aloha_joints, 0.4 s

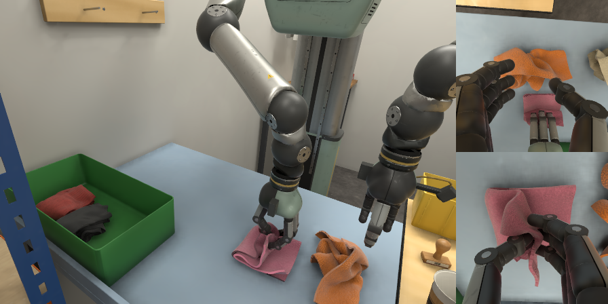R joints 59 -13 -103 51 -67 -22 59, 440 106 50, 1 -3 -100, -7 100 -3, 2, tips 0 -7 142, 23 4 144, 0 13 147, -23 5 144. L joints 71 57 -106 112 -64 -21 -39, 398 293 143, 0 0 -100, 100 0 0, 46, tips 0 32 145, 23 -31 147, 0 -31 147, -23 -31 147. Torso joints 940. Base. Camera 922 271 506, -76 -47 -44, -55 83 5
[1.246, 1.000, -1.847, 1.952, -1.112, -0.367, -0.682, 0.36, 0.000, 0.032, 0.145, 0.023, -0.031, 0.147, 0.000, -0.031, 0.147, -0.023, -0.031, 0.147, 1.023, -0.219, -1.792, 0.886, -1.177, -0.377, 1.024, 0.02, 0.000, -0.007, 0.142, 0.023, 0.004, 0.144, 0.000, 0.013, 0.147, -0.023, 0.005, 0.144, 0.940, 0.000, 0.000, 0.000]

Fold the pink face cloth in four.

[1.246, 1.000, -1.847, 1.950, -1.112, -0.367, -0.683, 0.36, 0.000, 0.033, 0.145, 0.023, -0.031, 0.147, 0.000, -0.031, 0.147, -0.023, -0.031, 0.146, 0.989, -0.285, -1.817, 0.759, -1.132, -0.356, 0.969, 0.00, 0.000, 0.003, 0.137, 0.023, 0.002, 0.143, 0.000, 0.002, 0.143, -0.023, 0.004, 0.143, 0.940, 0.000, 0.000, 0.000]
